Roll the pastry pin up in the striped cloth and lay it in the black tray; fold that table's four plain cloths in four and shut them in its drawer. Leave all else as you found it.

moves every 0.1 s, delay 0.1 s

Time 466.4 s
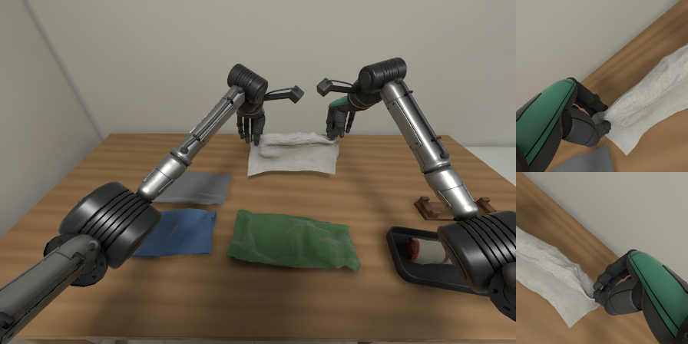C541 R556581385501600500495500600000t516543623i521555626m504553625r487548622l473550609e584571289 L501585386500600500496500400000t514462623i523450625m505450625r487453622l472451609e451566299 E500535

hold
hold
hold
hold
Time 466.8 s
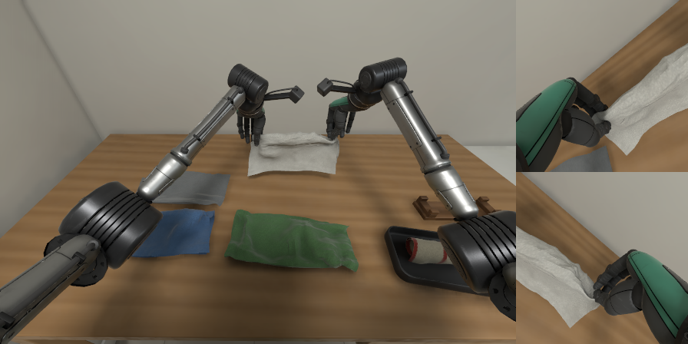C541 R556582385500600500495500600000t516543623i521555626m504553625r487548622l473550609e583571289 L501585386500600500496500400000t514462623i523450625m505450625r487453622l472451609e450566299 E500535

hold
hold
R500499497 L500499497
R499498494499500500500 L499498494499500500500
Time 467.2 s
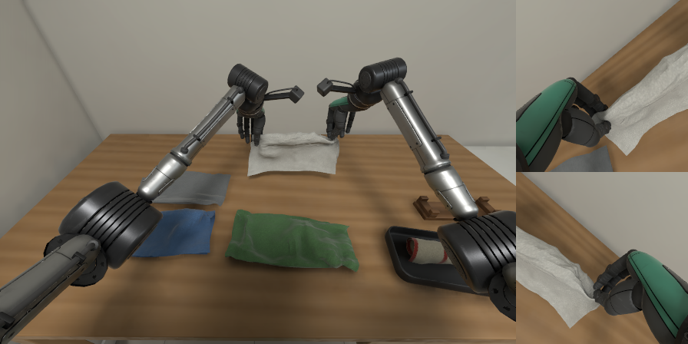C541 R556582385500600500495500600000t516543623i521555626m504553625r487548622l473550609e583572289 L501585386500600500496500400000t514462623i523450625m505450625r487453622l472451609e450566299 E500535

R499497491498500500500 L498498491498500500500
R499496488498500500500 L498497488498500500500
R499496485497500500500 L499496485498500500500
R498496482497500500500 L499495482497500500500
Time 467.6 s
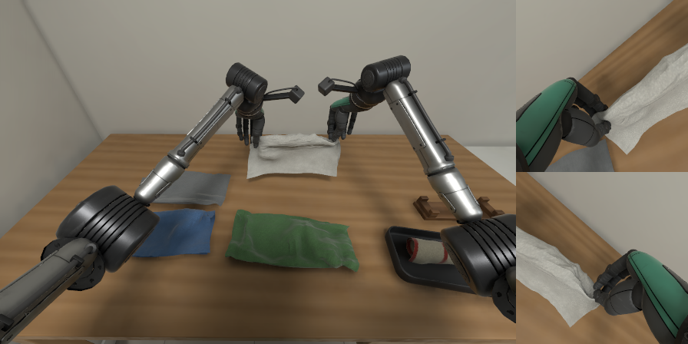C541 R556580380500600497495503600000t516543623i521555626m504553625r487548622l473550609e584572288 L501584381500600497496497400000t514462623i523450625m505450625r487453622l472451609e448568298 E500535

R497495480496500500500 L498495480496499500500e490502499
R497495479496499500500 L497494479496499500500e486498501
R498494478496499500500 L497494478496500500500e484496501
R498495478496500500500 L497495478496500500500e484496501
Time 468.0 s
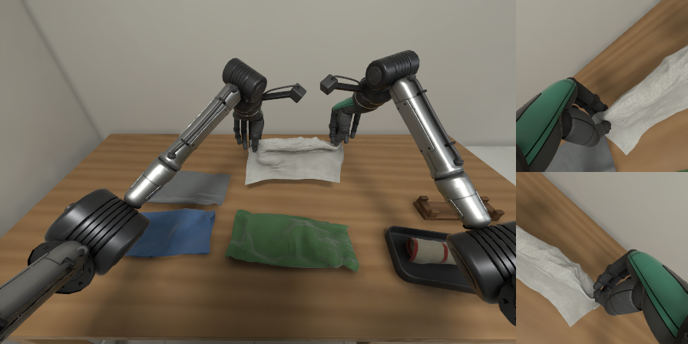C541 R555579371500600492494508600000t516543623i521555626m504553625r487548622l473550609e587574286 L500582372500600492497492400000t514462623i523450625m505450625r487453622l472451609e443569298 E500535

R498495478496500500500 L497496478495500500500e485495501
R497496478495500500500 L497496478495500500500e485494501
R498498479495500500500 L498497478495500500500e485494501
R497501479494500501500 L497500478495500500500e486495500
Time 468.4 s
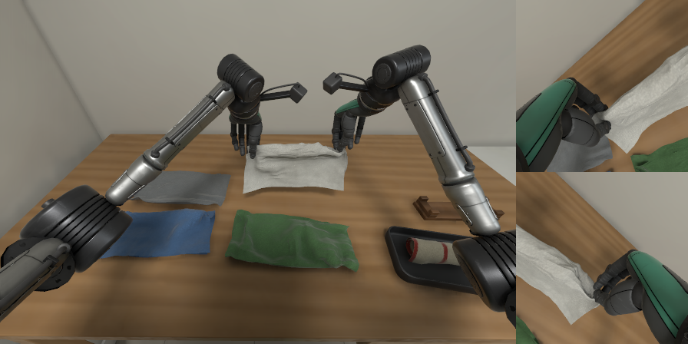C541 R554577362500599486495514599000t516543623i521555626m504553625r487548622l473550609e588575284 L498581362500599486497486401000t514461623i523450625m505450625r487453622l472451609e436567299 E500535

R497503479494500500500e508500495 L497503479494500500500e490499499
R497503479494500500500e513495495 L497503479493500500500
R498505479493500500500e514494495 L497506479493500500500
R498506481493500500500e513494495 L498506481493500500500
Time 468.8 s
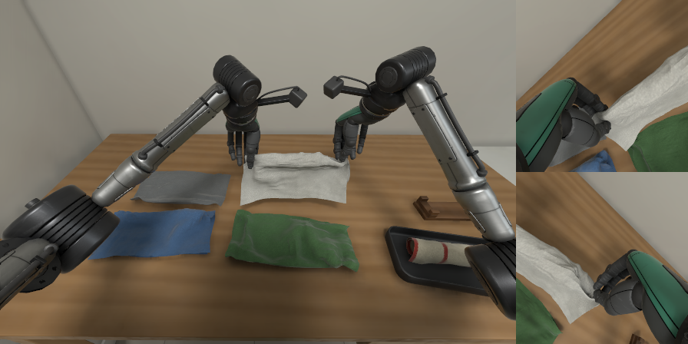C541 R552579352500597478495522597000t516543623i521555626m504553625r487548622l473550609e593575282 L497582353500597478497478403000t514461623i523450625m505450625r487453622l472451609e433568298 E500535

R498508485493500500500e512493496 L498508485493500500500e495501498
R498510490494499500500e511493497 L498511489494500500500e493497500
R499513497494500501500e509492499 L499514496494500500500e496498500
R499516503494500501500e505492501 L500516502494500500500
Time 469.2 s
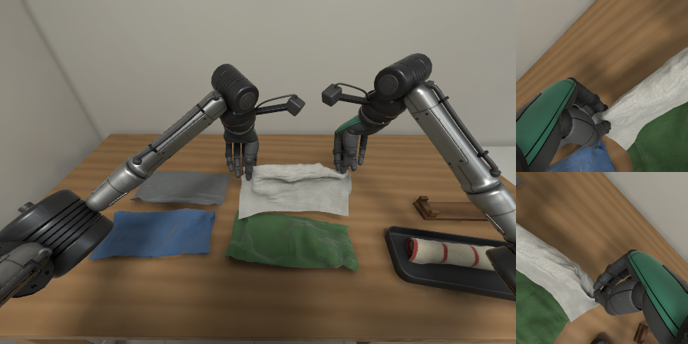C541 R552583348500595469494531595000t516543623i521556626m504553625r487548622l473550609e597572280 L496587348500595469497469405000t514461623i523450625m505450625r487453622l472451609e430568297 E500535

R501518509494500500500e499495504 L500517508494500500500
R501518512495500500500 L501517511495500500500
R500518514496500500500 L501517513496500500500
R501516516497500500500 L500515515497500500500
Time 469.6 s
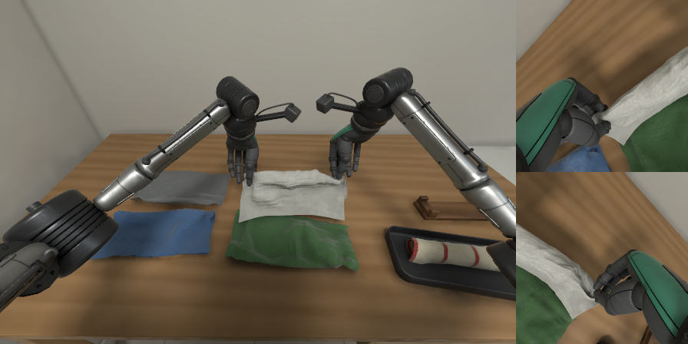C541 R552590352499592462494538592000t516543623i521556626m504553625r487548622l473550609e595570282 L497594352499592461497461408000t514461623i523450625m505450625r487453622l472451609e433568297 E500535

R501516516498500500500 L501514515498500500500
R502515517498500500500 L501514515498500500500e506493504
R501515517 L501513516e505489505
R501515517499500500500 L500513516499500500500e507491504
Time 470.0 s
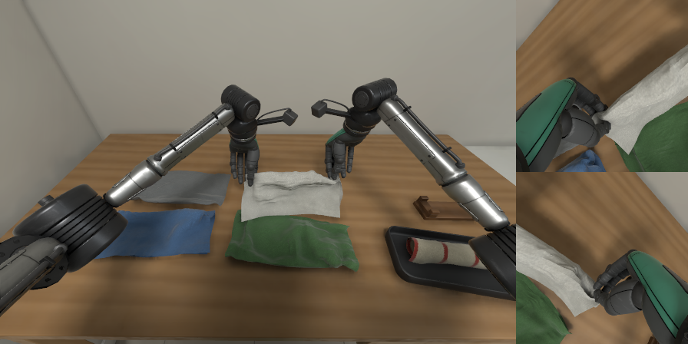C541 R553597359499591458494542591000t516543623i521556626m504553625r487548622l473550609e591570286 L497600359499591458497458409000t514461623i523450625m505450625r487453622l472451609e436565299 E500535

R501515517 L501512516
R501515517 L501513515
R501515517 L501512515501500500500
R502515517502500500500 L501512516502500500500
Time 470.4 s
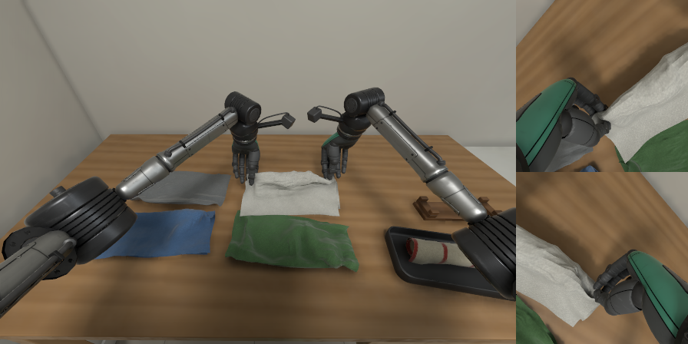C541 R553604366499591458494542590000t516543623i521556626m504553625r487548622l473550609e586569289 L498606365499591458497457410000t514461623i523450625m505450625r487453622l472451609e441564300 E500535

R501515516 L501511516
R501514516502500499500 L501511516502499500500
R501513516502500499500 L501510515502499500500
R501511515503500500500 L501509514503500500500
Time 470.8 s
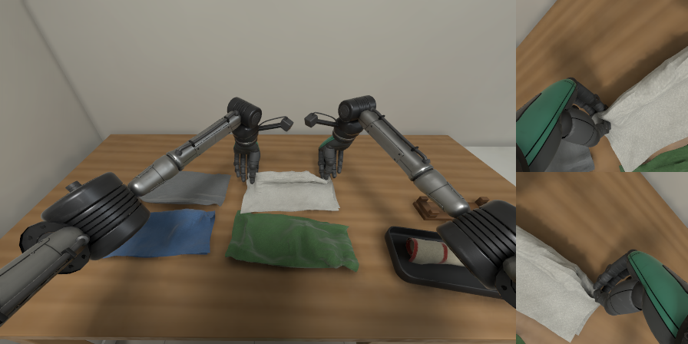C541 R554610374500591459494540591000t516543623i521556626m504553625r487548622l473550609e582568291 L498611372499591459498459409000t514461623i523450625m505450625r487453622l472451609e447562301 E500535

R501510513 L500507512
R501508511502500500500 L501505510502500500500
R501505508 L501503508
R500504505 L500503505
